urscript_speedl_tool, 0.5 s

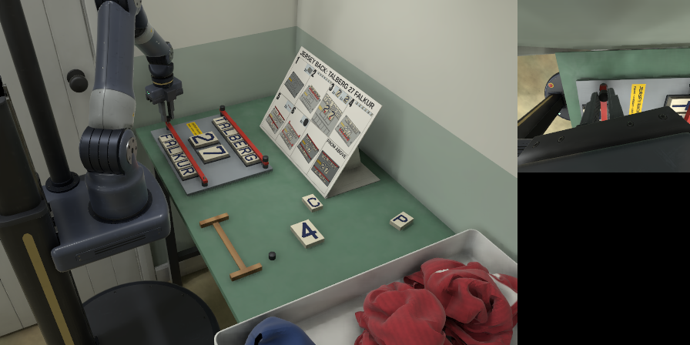R -302 862 1421, 0 100 0, 75 0 66, 17. Base. Camera 925, 0 61 79, 100 0 0

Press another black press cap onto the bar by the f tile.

speedl(in_tool([0.000, 0.000, 0.020, 0.00, 0.00, 0.00]), a=5)
rq_move(235)
set_base([0.000, 0.000, 0.000])
